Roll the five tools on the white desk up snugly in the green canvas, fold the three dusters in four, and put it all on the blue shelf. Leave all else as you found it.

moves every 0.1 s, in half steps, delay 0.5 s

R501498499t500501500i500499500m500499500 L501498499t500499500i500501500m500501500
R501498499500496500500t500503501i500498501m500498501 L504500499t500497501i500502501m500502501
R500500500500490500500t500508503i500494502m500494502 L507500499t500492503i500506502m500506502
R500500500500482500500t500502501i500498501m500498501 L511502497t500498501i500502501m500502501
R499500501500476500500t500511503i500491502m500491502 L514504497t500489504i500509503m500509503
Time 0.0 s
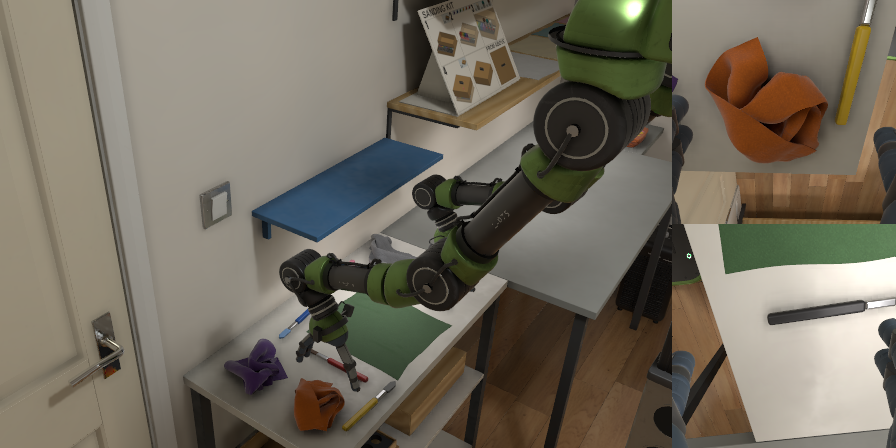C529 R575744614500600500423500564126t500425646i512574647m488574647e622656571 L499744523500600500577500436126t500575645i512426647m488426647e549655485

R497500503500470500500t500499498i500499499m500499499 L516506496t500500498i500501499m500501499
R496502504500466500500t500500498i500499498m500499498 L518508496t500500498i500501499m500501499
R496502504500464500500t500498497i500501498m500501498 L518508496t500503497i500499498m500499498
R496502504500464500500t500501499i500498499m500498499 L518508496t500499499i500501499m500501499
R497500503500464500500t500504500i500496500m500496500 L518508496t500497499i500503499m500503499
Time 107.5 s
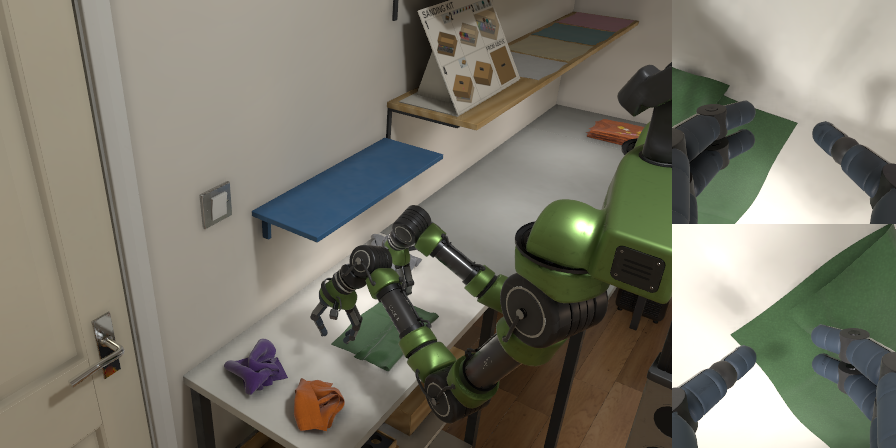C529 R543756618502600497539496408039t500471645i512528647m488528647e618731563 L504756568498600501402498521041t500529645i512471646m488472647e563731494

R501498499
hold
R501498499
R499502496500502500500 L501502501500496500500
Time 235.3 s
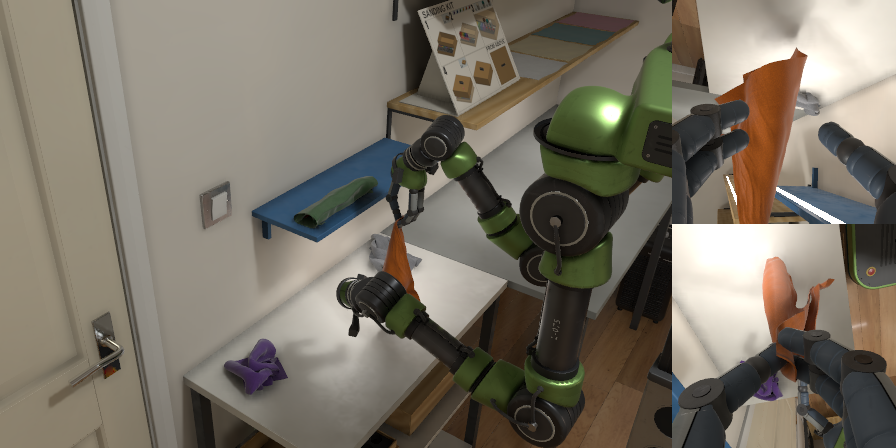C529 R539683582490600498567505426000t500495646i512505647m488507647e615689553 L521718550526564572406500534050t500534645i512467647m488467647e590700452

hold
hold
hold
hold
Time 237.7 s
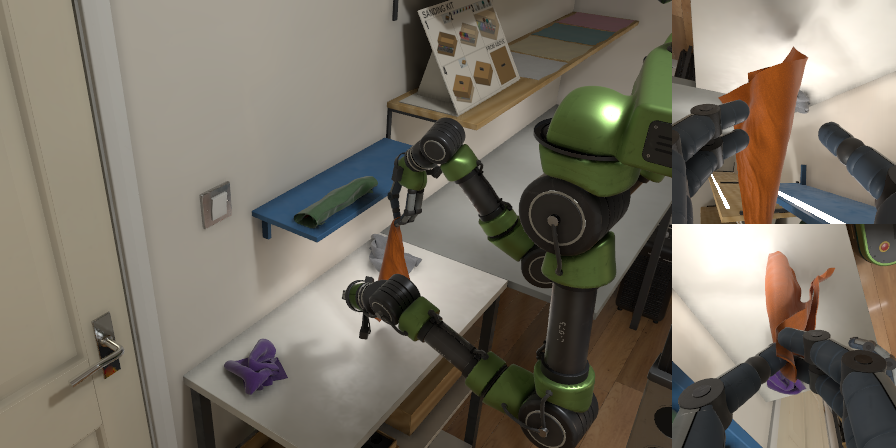C529 R538683583484599500549508413000t500495646i512505647m488507647e615690551 L524718551518563576403500523049t500533645i512467647m488468647e595699447

R497500506497538511500 L524500502503480500500
R496500507497536511500 L523500500503478500500t500499500i500501500m500501500
R496500507500536511500 L524500502504478501500
R497500506500538511500 L523502500504480501500
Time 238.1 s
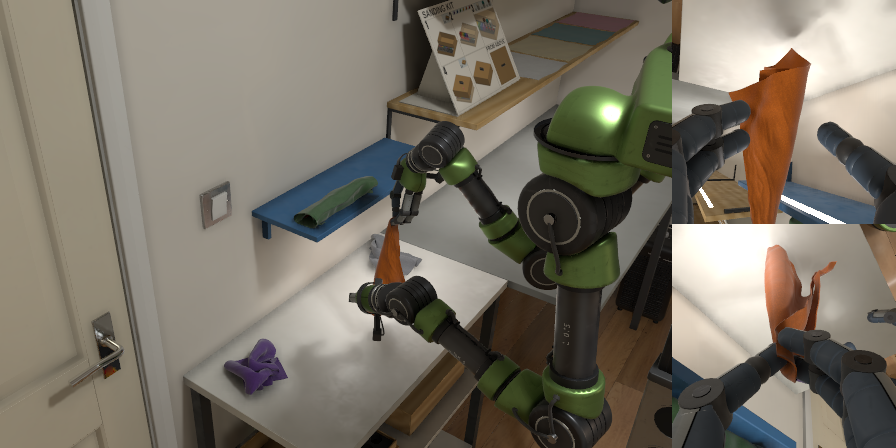C529 R537683584477597503529510405000t500495646i512505647m488507647e616690550 L527719551509562578401500512048t500533645i512468647m488468647e598698442

R497502506500538511500 L524502502503480500500
R497500506498538513500 L523500500504480499500t500499500i500501500m500501500
R497500506497538511500 L524502502504480499500
R497500506497536511500 L523502500504480501500
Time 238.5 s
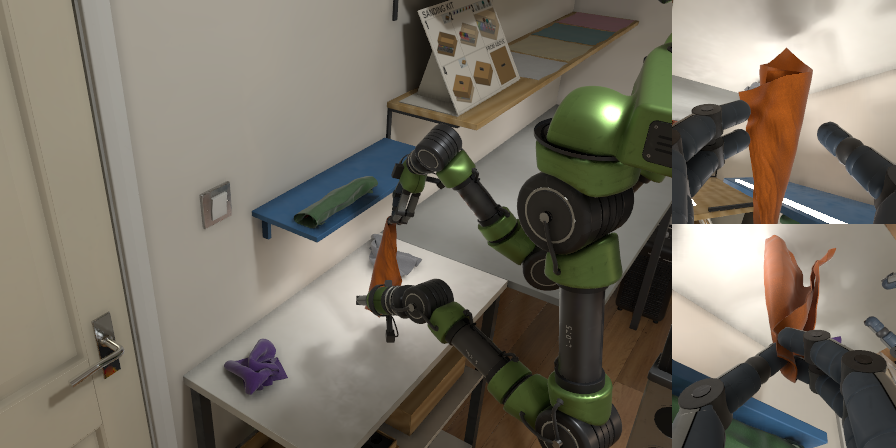C529 R536683585472596506509509401000t500495646i512505647m488507647e615690550 L531719551501560580400500501047t500533645i512468647m488468647e599697437

R497500506498530510500 L518500502504482501500
R499500504498524507500 L514498500503486500500
R500500503500516506500 L510498502
hold
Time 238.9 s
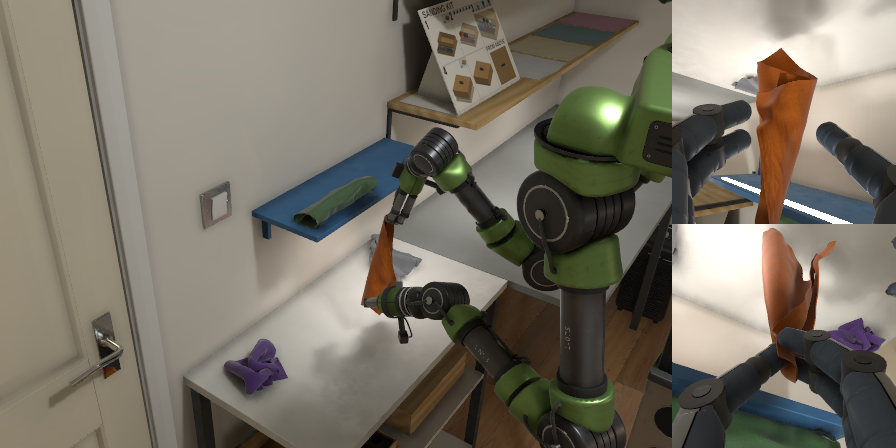C529 R535684586468594512488509401000t500495646i512505647m488507647e614689549 L534720551492559580401500490046t500532645i512469647m488469647e598696433

hold
hold
hold
hold
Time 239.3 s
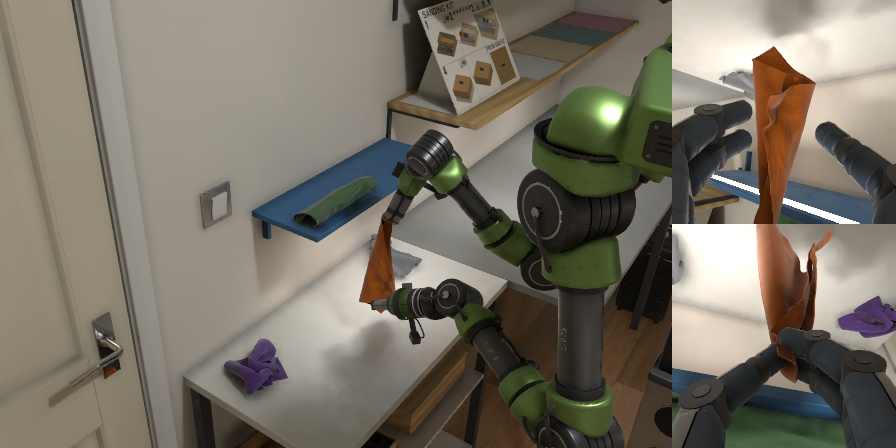C529 R534684587466593516472506404000t500495646i512505647m488507647e613689549 L536720552484557580402500481045t500531645i512469647m488470647e596696431

hold
hold
L503500500
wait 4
L504500507500498500500
L507500516500494500500i500501500
L509500527500492500500t500496499i500504499m500503499
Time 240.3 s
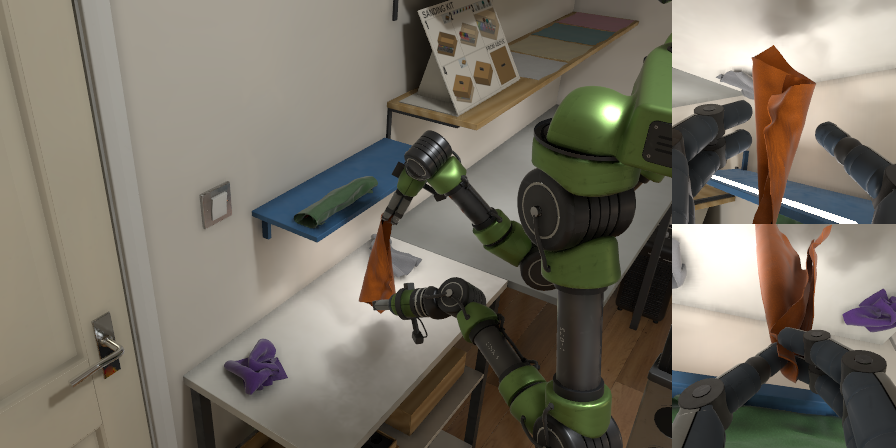C529 R534684587465592517470506405000t500495646i512505647m488507647e613689549 L536720552484557580402501480045t500531645i512469647m488470647e596696431

L512500536500490500500t500498500i500502500m500502500
L515500541500488500500t500497499i500503499m500503499
L515498544501488501500t500500501i500501500m500501500
L514498537500490500500
L511498528500492500500
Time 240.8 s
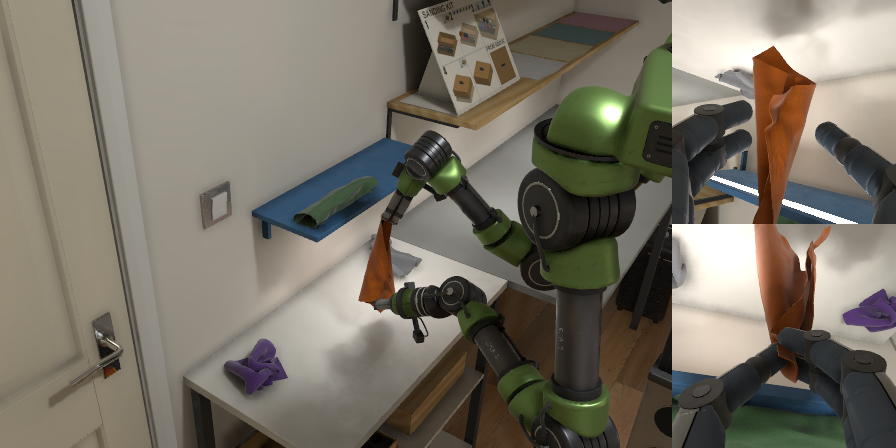C529 R534684587465592517470506405000t500495646i512505647m488507647e613689549 L537720554482557580403501478044t500531645i512470647m488470646e594696433

L508498517
hold
L503500503
hold
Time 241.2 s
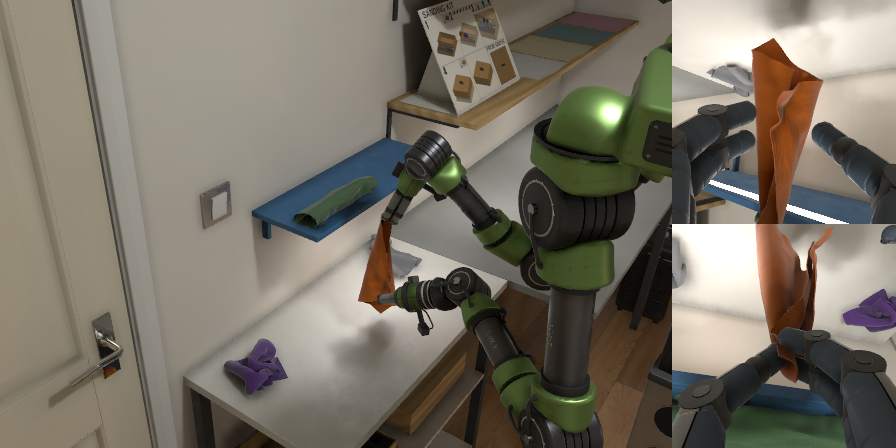C529 R534684587465592517470506405000t500495646i512505647m488507647e613689549 L538720560477557579404501472040t500529646i512472646m488472646e590698438

hold
hold
L500502506t500499499
L497508511t500498499i500501500m500502500
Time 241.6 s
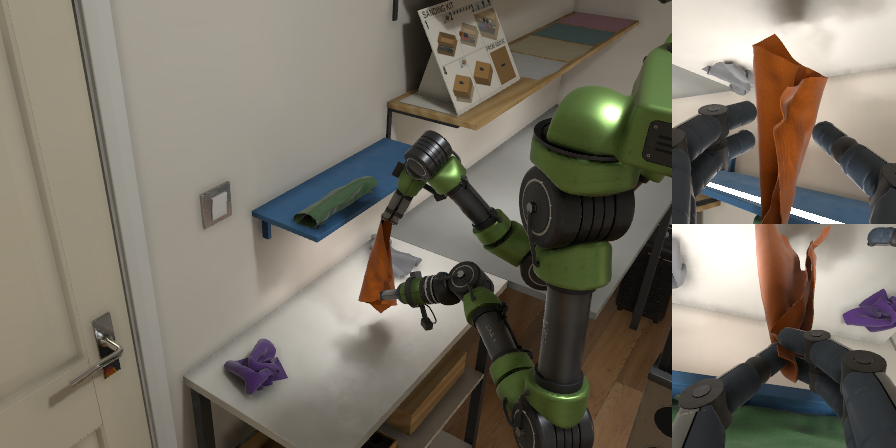C529 R534684587465592517470506405000t500495646i512505647m488507647e613689549 L539720563475557578405501470040t500529646i512473646m488472646e589698441

L494514523t500496499i500502500
L491520528t500497500i500503500
L490522532t500498500i500502500
L488524534t500495499i500504499m500504500
L490524535t500499500i500500501m500500501
L491524534t500496500i500503500m500502500
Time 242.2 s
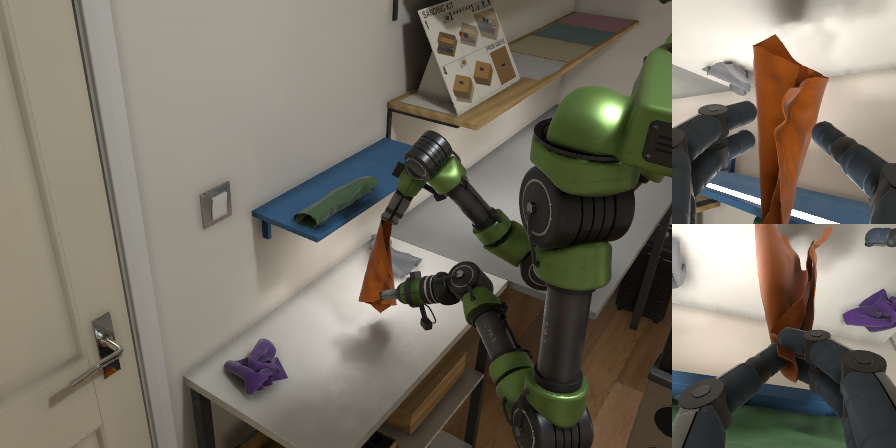C529 R534684587465592517470506405000t500495646i512505647m488507647e613689549 L539721564476557578405501470039t500528645i512473646m488473646e589699442

L492520530t500501501i500501501m500502501
L494516523t500498500i500502500m500503500
L497510514t500501500i500501500m500501500
Lt500501500i500500499
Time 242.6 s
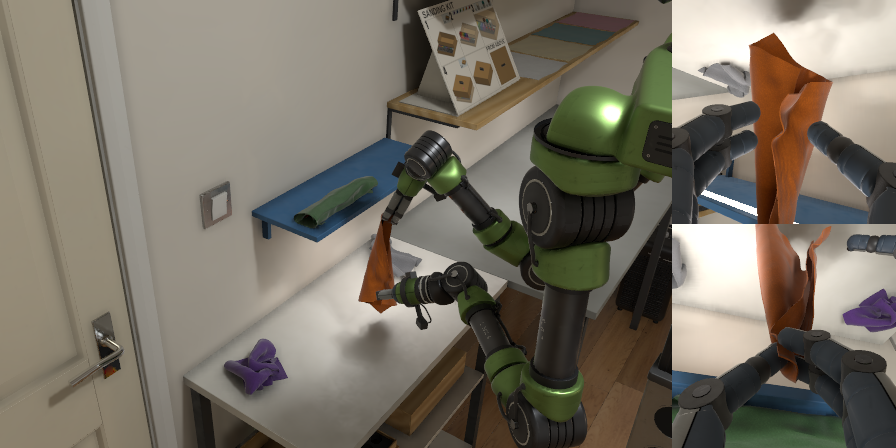C529 R534684587465592517470506405000t500495646i512505647m488507647e613689549 L537725569476557578405501470032t500524645i512476646m488475646e588699447

Li500499500
Li500499500
hold
hold
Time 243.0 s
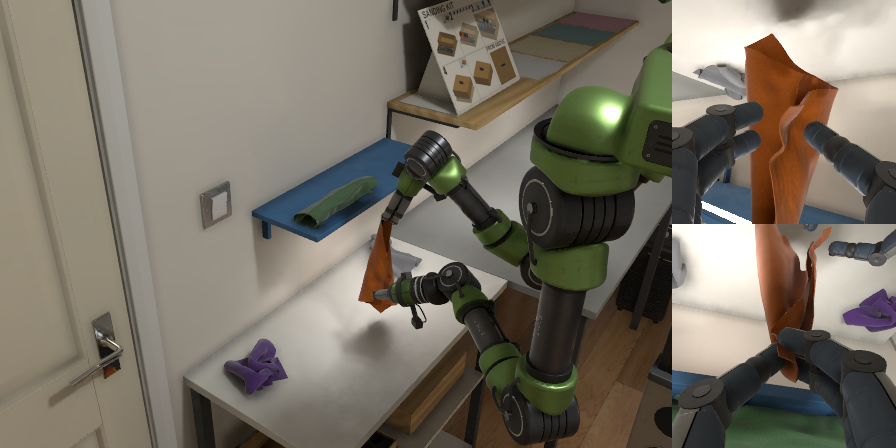C529 R534684587465592517470506405000t500495646i512505647m488507647e613689549 L535728573475557578405501470029t500523645i512477647m488477647e587700452

Lt500496500i500505500m500505500
hold
Lt500496500
Lt500496500i500505500m500505500
Lt500496500i500505500m500505500
Lt500496500m500505500
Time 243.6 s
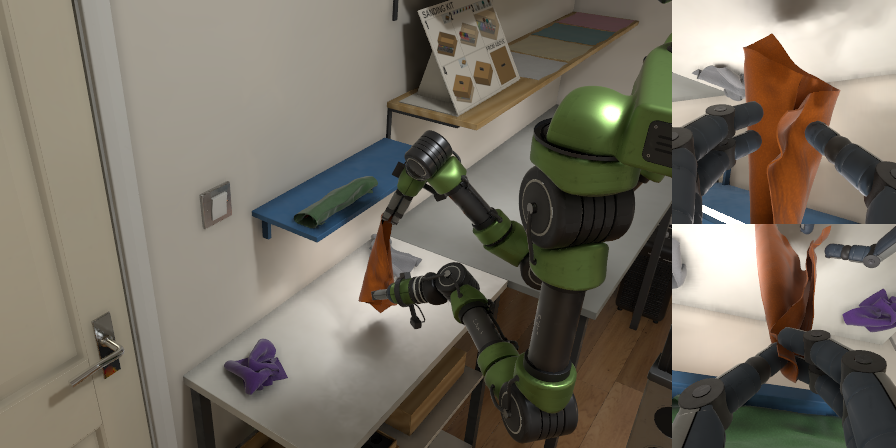C529 R534684587465592517470506405000t500495646i512505647m488507647e613689549 L535729574476557578405501470030t500524645i512477646m488477647e586700452

Lt500496500i500505500m500505500
Lt500496500i500505500m500505500
Lt500496500i500505500m500505500
Lt500496500i500505500m500505500
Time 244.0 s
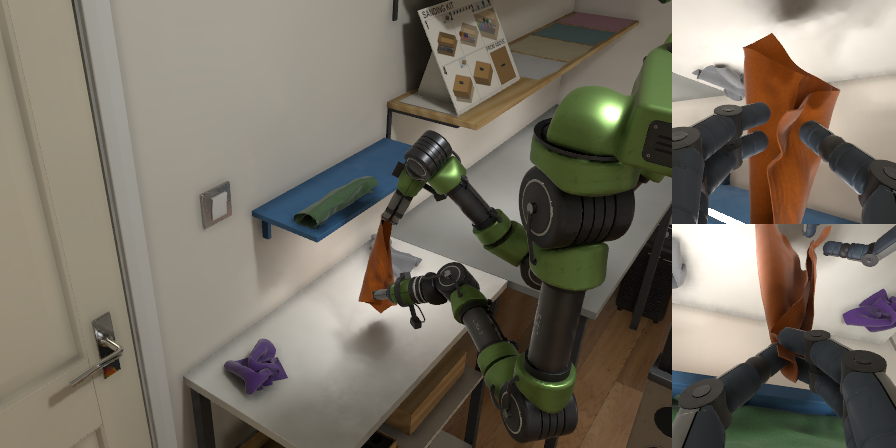C529 R534684587465592517470506405000t500495646i512505647m488507647e613689549 L535729574476557578405501470018t500518645i512483647m488483647e586700452

Lt500496500i500505500m500505500
Lt500496500i500505500m500505500
Lt500496500i500505500m500505500
Lt500496500i500505500m500505500
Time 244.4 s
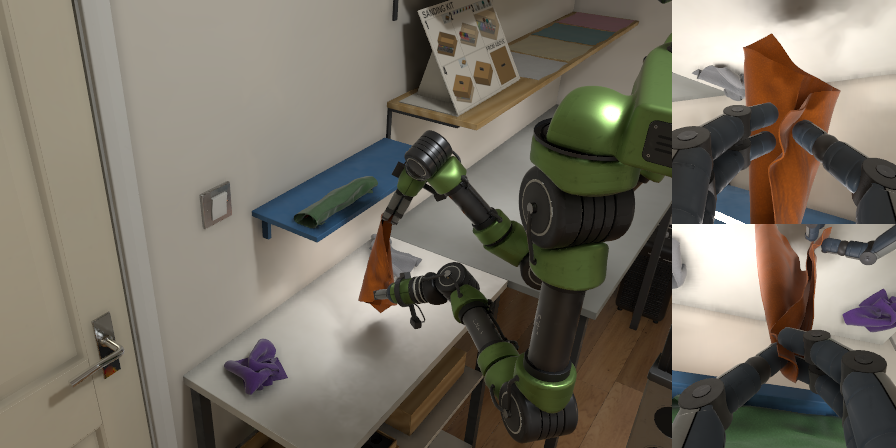C529 R534684587465592517470506405000t500495646i512505647m488507647e613689549 L535729574476557578405501470008t500514645i512489647m488489647e586700452

Lt500496500i500505500m500505500
Lt500495500i500505500m500505500
Lt500494499
Lt500496498i500504498m500504498
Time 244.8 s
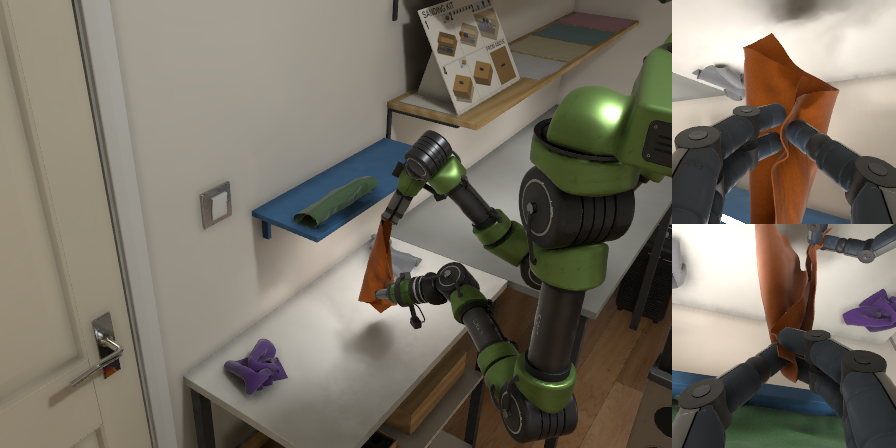C529 R534684587465592517470506405000t500495646i512505647m488507647e613689549 L535729574476557578405501470000t500509645i512494647m488494647e586700452

Lt500491496i500508496m500509496
Lt500487494i500512495m500512495
Lt500486494i500512495m500512495
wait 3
R504498499 L501498496499500501500
R510500496501494499500 L500494489496502501500
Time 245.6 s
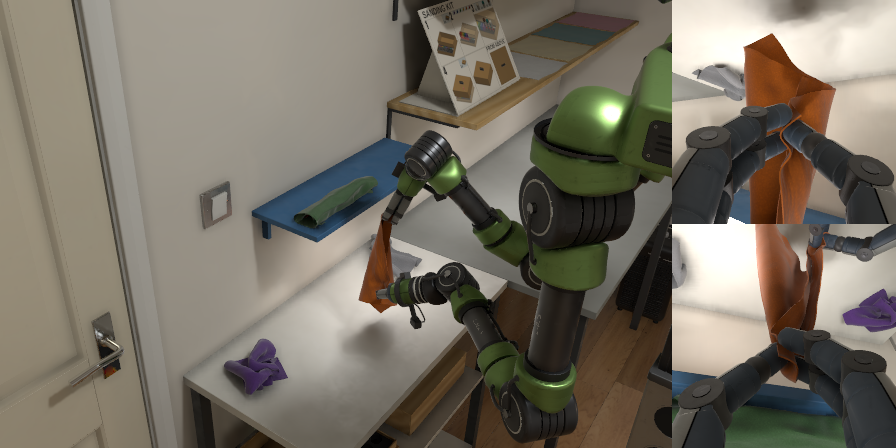C529 R534684587465592517470506405000t500495646i512505647m488507647e613689549 L535729574476557578405501470000t500507646i512498648m488497648e586700452

R517504495503486494500 L499490476491508503500
R526508495506478492500 L496484465486514503500
R530510493509470489500 L496482456480518503500
R534510492510466487500 L497478450477520502500
R537512492510464487500 L497478448476522501500
R538512494510464485500 L495476446475522502500
R538514494509464486500 L495474449475524502500
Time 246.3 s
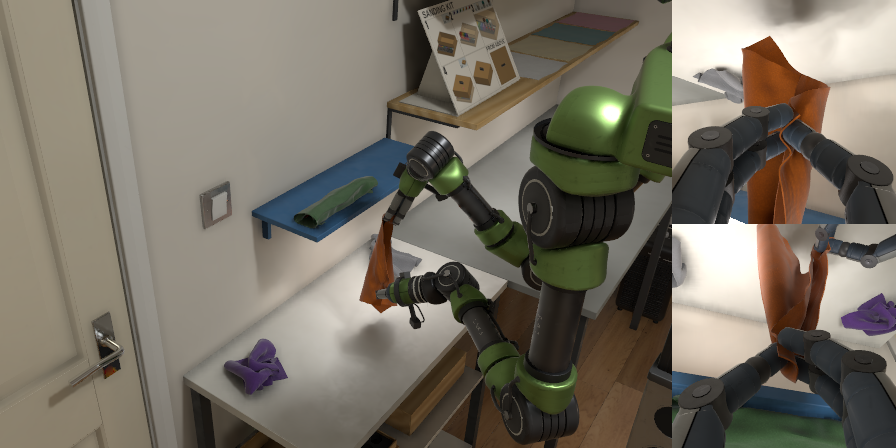C529 R536685587466593516475508403000t500495646i512505647m488507647e615690548 L535728571477560577404499473000t500507646i512498648m488497648e587700450

R538514491509464486500 L497470450473524504500
R538514488509464489500 L499468453470524507500
R537514486509466489500 L502466456469526508500
R538516485507466490500 L504466458469526508500m500511494
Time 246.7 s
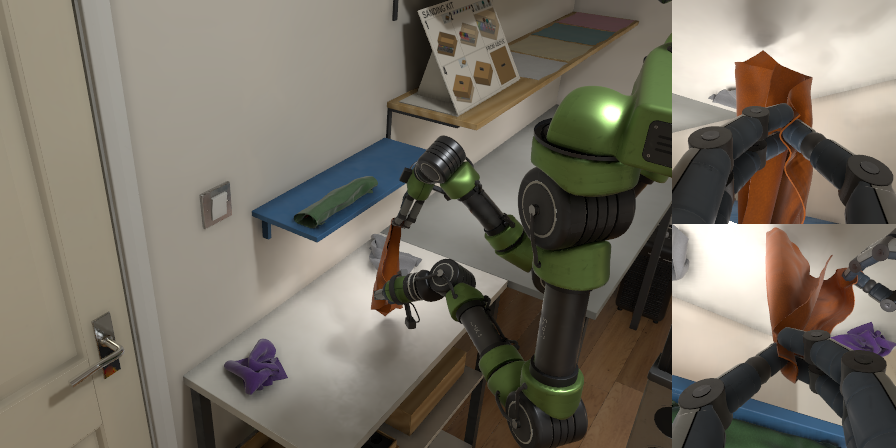C529 R541687586470594515494514401000t500495646i512504647m488507647e621693547 L534725563485569571401495484000t500507646i512498648m488497648e589699446

R537516486506468489500 L503464460469526508500
R538518485506468489500 L503464460469526508500
R537516486506468489500 L505464462467526509500
R538518485506466489500 L505464462467526509500t500487494
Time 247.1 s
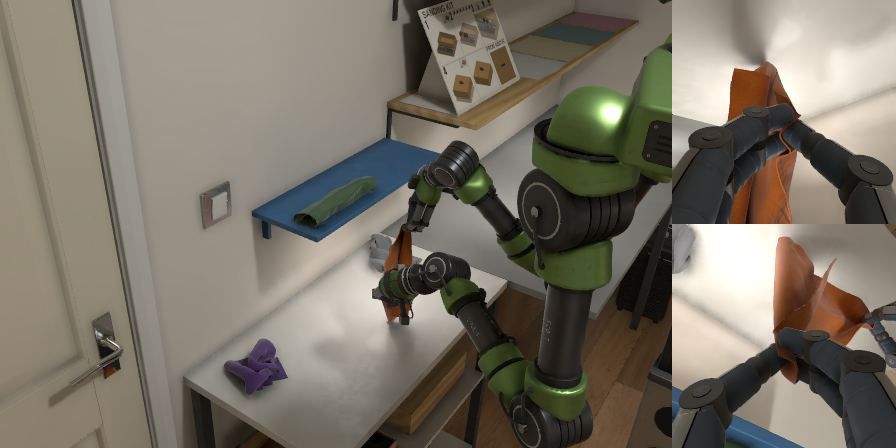C529 R547689584474595514514519403000t500495646i512504647m488507647e628695546 L534720556492579561400491498000t500507646i512498647m488497648e590699446

R537516484506466489500 L508464465469526511500
R537516484506468489500 L509462466470526512500
R536514482506470489500 L510462468473526515500
R534514481504470490500 L512460469473526515500
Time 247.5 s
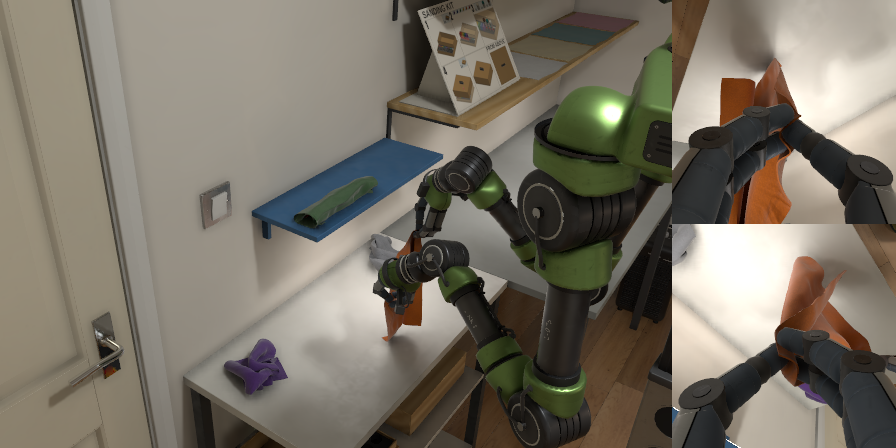C529 R553692582477596514532521408000t500495646i512504647m488507647e636697545 L534715549496588547402488514000t500507646i512498647m488497648e589699448

R534514481504470490500 L513460471474526517500
R534514481503470489500 L513460473474526517500
R534514481503470489500 L515462475474528517500
R531512481503470489500 L513464476474526517500
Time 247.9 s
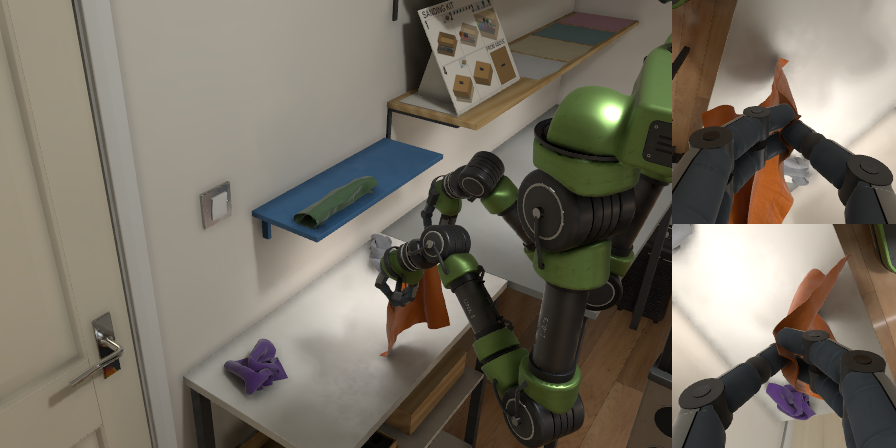C529 R558695580481597513549521415000t500496646i512504647m488507647e643699544 L535710544496594533405485529000t500507646i512498647m488497648e588700451

R529512483503474492500 L512468478477524514500
R524510485502480493500 L509472480481518510500
R516506490501488496500 L506480486
L504488493494506503500
